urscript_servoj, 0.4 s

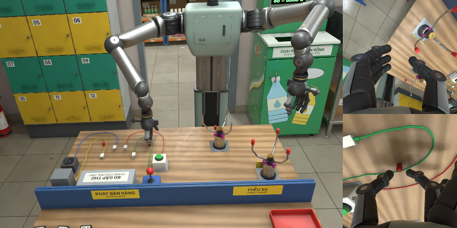R joints 82 54 -123 101 -51 -11 -42, 439 -335 43, 0 0 -100, -100 7 0, 25, tips 0 -22 145, 23 102 129, 0 21 146, -23 96 135. L joints 120 50 -129 96 -72 18 -99, 544 362 299, -1 -1 -100, 62 -78 0, 37, tips 0 28 145, 23 -26 147, 0 -26 146, -23 -26 146. Torso joints 903. Base. Camera 1760 -17 996, -85 -12 -51, -11 99 -5
servoj([1.4384, 0.9441, -2.1551, 1.7571, -0.8962, -0.1937, -0.7371]) # right
rq_move(204) # right
set_thumb([0.000, -0.022, 0.145]) # right
set_index([0.023, 0.102, 0.129]) # right
set_middle([0.000, 0.021, 0.146]) # right
set_ring([-0.023, 0.096, 0.135]) # right
servoj([2.0903, 0.8694, -2.2598, 1.6715, -1.2604, 0.3063, -1.7364]) # left
rq_move(181) # left
set_thumb([0.000, 0.028, 0.145]) # left
set_index([0.023, -0.026, 0.147]) # left
set_middle([0.000, -0.026, 0.146]) # left
set_ring([-0.023, -0.026, 0.146]) # left
set_torso([0.903])
set_base([0.000, 0.000, 0.0000])

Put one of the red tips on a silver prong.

servoj([1.3967, 0.9263, -2.1587, 1.7184, -0.8580, -0.2060, -0.7485]) # right
rq_move(219) # right
set_thumb([0.000, -0.018, 0.145]) # right
set_middle([0.000, 0.017, 0.146]) # right
set_ring([-0.023, 0.103, 0.129]) # right
rq_move(182) # left
set_base([0.000, 0.000, 0.0004])
